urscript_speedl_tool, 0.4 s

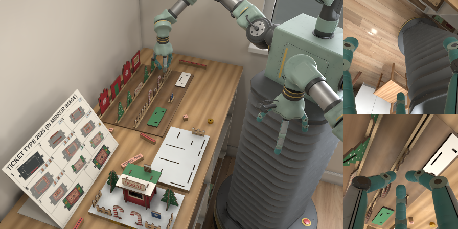R -38 947 1403, 0 100 0, 95 0 -31, 20, tips 0 -17 147, 16 9 146, -16 9 147. L 347 736 734, 0 100 0, -65 0 76, 142, tips 0 82 147, 71 -41 147, -71 -41 147. Base. Camera 1053, 0 67 74, 100 0 0

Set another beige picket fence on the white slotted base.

speedl(in_tool([0.009, 0.000, 0.046, 0.00, 0.00, 0.00]), a=5) # right
rq_move(220) # right
set_thumb([0.000, 0.000, 0.000]) # right
set_index([0.000, 0.000, 0.000]) # right
set_middle([0.000, 0.000, 0.000]) # right
speedl(in_tool([0.000, 0.000, 0.000, 0.00, 0.00, 0.00]), a=5) # left
rq_move(0) # left
set_thumb([0.000, 0.000, 0.000]) # left
set_index([0.000, 0.000, 0.000]) # left
set_middle([0.000, 0.000, 0.000]) # left
set_base([0.000, 0.000, 0.000])
